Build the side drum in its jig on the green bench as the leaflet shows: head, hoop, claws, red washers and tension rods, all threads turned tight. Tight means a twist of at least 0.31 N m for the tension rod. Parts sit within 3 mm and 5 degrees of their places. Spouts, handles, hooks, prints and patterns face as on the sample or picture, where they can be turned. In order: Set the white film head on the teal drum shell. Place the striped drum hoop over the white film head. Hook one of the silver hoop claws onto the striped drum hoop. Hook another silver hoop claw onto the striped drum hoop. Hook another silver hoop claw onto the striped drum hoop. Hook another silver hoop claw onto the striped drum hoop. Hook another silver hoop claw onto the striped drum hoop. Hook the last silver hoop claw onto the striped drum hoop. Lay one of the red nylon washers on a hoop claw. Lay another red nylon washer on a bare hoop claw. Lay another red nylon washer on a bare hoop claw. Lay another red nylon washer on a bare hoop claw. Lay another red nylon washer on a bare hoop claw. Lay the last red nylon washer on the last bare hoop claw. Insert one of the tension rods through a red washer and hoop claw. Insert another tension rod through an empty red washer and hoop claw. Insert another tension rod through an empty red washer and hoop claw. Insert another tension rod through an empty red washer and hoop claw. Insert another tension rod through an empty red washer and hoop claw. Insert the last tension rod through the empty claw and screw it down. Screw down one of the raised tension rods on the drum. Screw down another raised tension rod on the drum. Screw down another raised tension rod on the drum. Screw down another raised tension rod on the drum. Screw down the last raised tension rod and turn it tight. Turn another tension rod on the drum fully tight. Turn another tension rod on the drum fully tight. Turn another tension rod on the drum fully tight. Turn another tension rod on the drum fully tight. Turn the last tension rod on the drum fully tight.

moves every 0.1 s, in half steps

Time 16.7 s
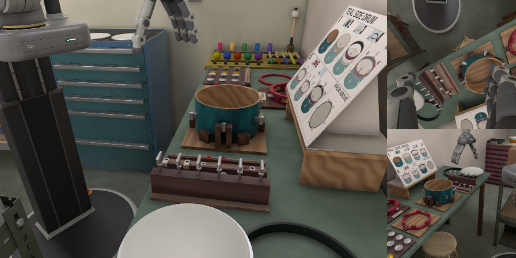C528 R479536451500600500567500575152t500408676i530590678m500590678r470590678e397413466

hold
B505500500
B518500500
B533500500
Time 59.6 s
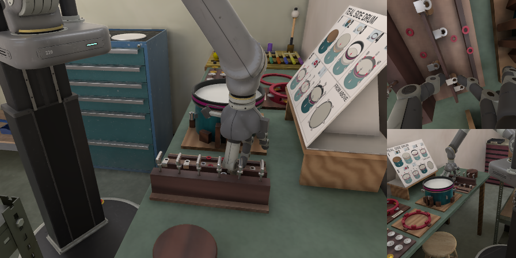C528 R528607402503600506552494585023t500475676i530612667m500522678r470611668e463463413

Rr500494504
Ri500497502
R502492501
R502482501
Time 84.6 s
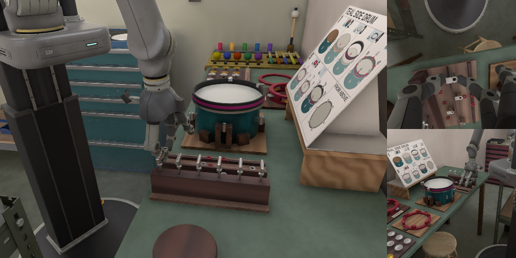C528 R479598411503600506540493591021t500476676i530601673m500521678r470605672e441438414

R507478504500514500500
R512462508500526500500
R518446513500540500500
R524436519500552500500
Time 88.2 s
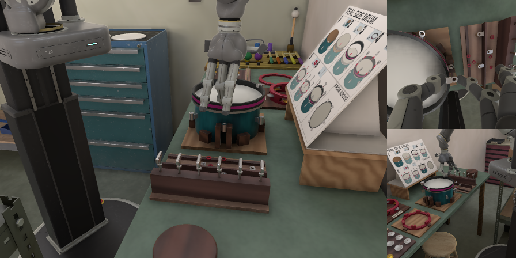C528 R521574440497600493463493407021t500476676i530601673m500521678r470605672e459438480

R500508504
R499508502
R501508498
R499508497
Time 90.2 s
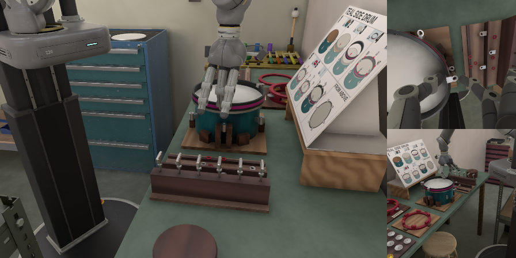C528 R521578440497600493463493407033t500471676i530620661m500527678r470623658e461440480

Ri500505496r500502498
Ri500503497
Ri500505496
Ri500502498
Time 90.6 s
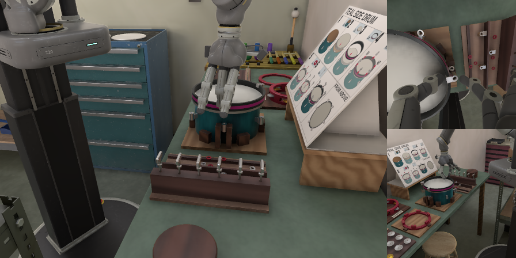C528 R521578440497600493463493407034t500471675i530624658m500528678r470624657e461440480

hold
R500494500
R500486500500502500500
R502474492500508500500
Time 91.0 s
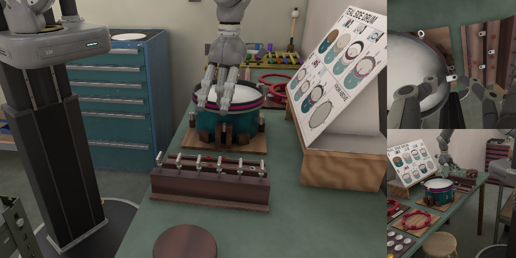C528 R521576440497600493462493408034t500471675i530624657m500528678r470624657e460440480

R506466483500516500500t500503500m500495499e493494505
R512470470500530500500t500504500m500494499
R520484459500542500500m500494500
R526512443502554501500t500504500
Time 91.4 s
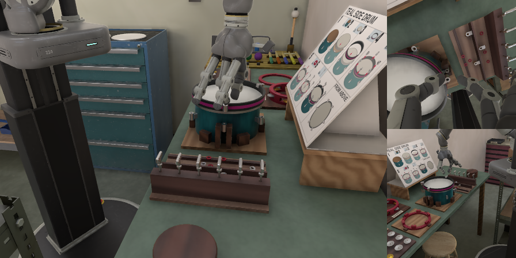C528 R524570434496600494443493418026t500474675i530624657m500523678r470624657e461441480

R528540434500564500500t500501500m500498499
R532562431500568500500t500504499i500494505m500493498r500495505
R530576434501568498500t500500501i500501500m500498499r500501500
R528580434499564497500t500503499i500498502m500495499r500497502
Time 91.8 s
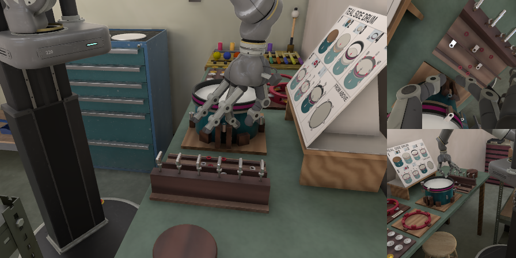C528 R531583420493600497410493457018t500476675i530622659m500518677r470623659e474457474

R526578437498560499500t500501500i500503497m500503501r500502498
R524570447499554497500t500501500r500504496
R520558454499544497500r500503497
R513540469499530497500r500505496
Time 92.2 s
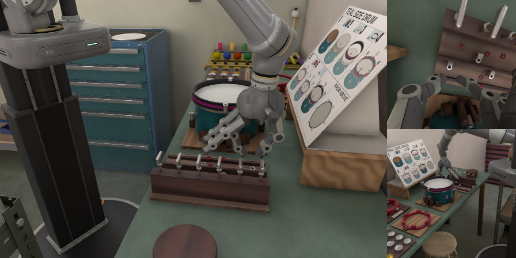C528 R536600406492600500400492500020t500477675i530624657m500520678r470620661e483476466

R507524481499518497500
R502510492
R501502498500502500500
hold
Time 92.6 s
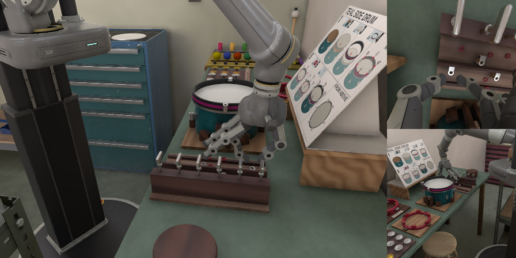C528 R537602405493600501400493506020t500477675i530624657m500520678r470623658e484480464

hold
R498502499
R498508499
R498516499
R499522502
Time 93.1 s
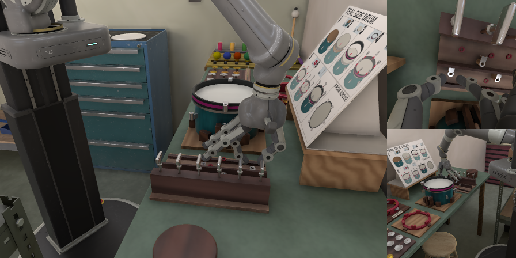C528 R537604405493600501400493506020t500477675i530624657m500520678r470623658e484481463

R499524502
R500522500
R501516498
R500510500
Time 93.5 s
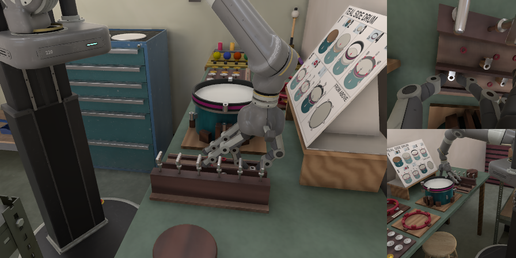C528 R537609405493600501400493506020t500477675i530624657m500520678r470623658e485484463

R500504500
hold
Rt500503500m500497500r500501499
Rt500504500m500496500
hold
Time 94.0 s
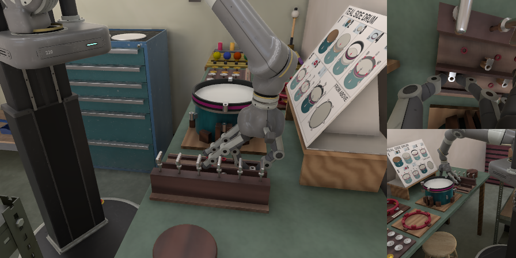C528 R537609405493600501400493506016t500479675i530624657m500518678r470623659e485484463

Rt500504500m500496500r500502498
Rt500504500m500496500
Rt500501500m500499500
Rt500501499i500498502m500496498r500501499
Rt500502499i500496504m500495498r500498501
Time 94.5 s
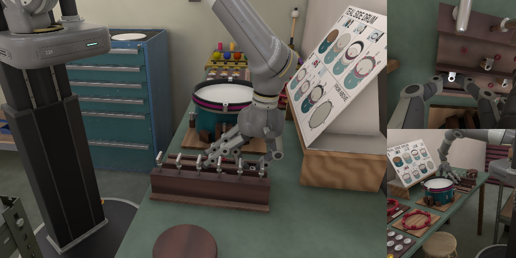C528 R537609405493600501400493506011t500481676i530624657m500516678r470622660e485484463

Rt500503499i500494505m500494498r500496503
Ri500492506r500497503
Rt500504499i500492506r500499501
Ri500493505
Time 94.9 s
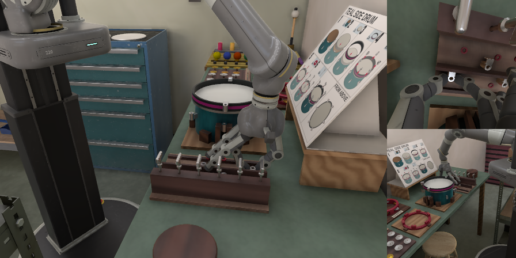C528 R537609405493600501400493506010t500481675i530616664m500515678r470616665e485484463

Ri500494505r500499501
Ri500493505r500498501
R500498500i500493505
R500492500i500495503r500498501
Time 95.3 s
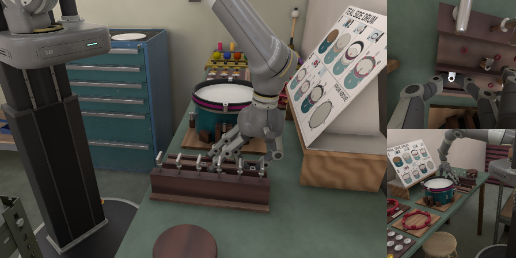C528 R537609405493600501400493506010t500482675i530609669m500515678r470614666e485484463

R500482500i500496502m500494498r500495503
R500470500r500493504
R500464500t500504499i500497501r500493504
R497470501i500498501r500494504
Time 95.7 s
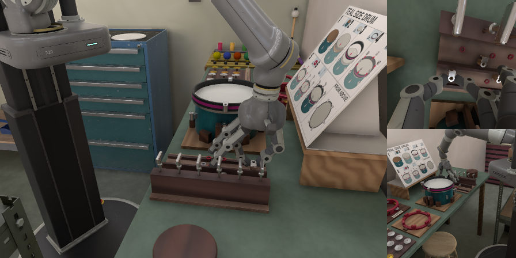C528 R537604405493600500400493506010t500482676i530604672m500515678r470608669e484480463

R499478502i500498501r500495503
R500490500500500500500r500496502
Ri500498501m500493498r500497501
hold
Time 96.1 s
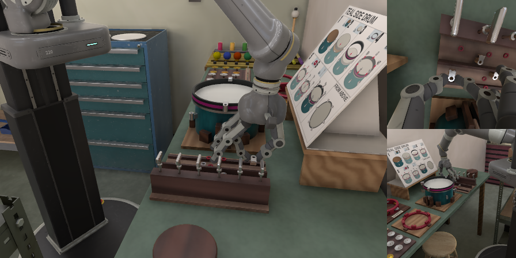C528 R537601405493600500400493506010t500482676i530602673m500515678r470601673e483478464

R500498500
hold
Rt500505498r500499501
R497496501500498500500
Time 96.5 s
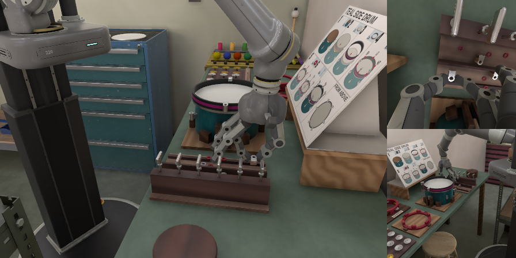C528 R537600405493600500400493506010t500482676i530601673m500515678r470601673e483478464

R496486505500494500500
R491470513500486500500
R481454524500474500500
R473440536498462499500
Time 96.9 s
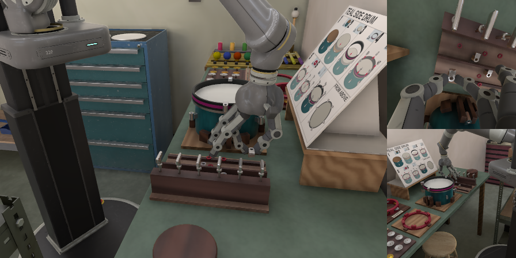C528 R535594408493600500400493494010t500482676i530601673m500515678r470600674e481471467

R465430545497450501500
R458428553497440501500
R456428558499434502500
R451434563499432502500
